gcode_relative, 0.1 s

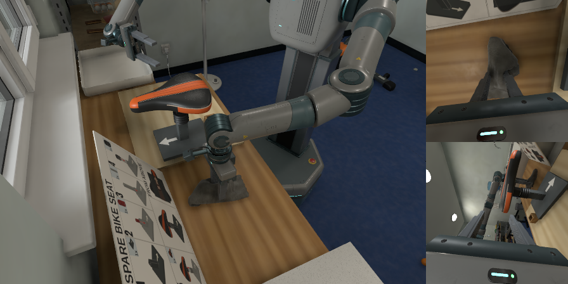R 593 -313 267, 0 100 0, 0 0 -100, 72. L 761 154 29, 0 0 -100, -40 -92 0, 38. Base. Camera 1129 468 747, -51 -47 -72, -67 74 0

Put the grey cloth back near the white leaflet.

T2 G91 G1 X-0.4 Y0.0 Z0.9
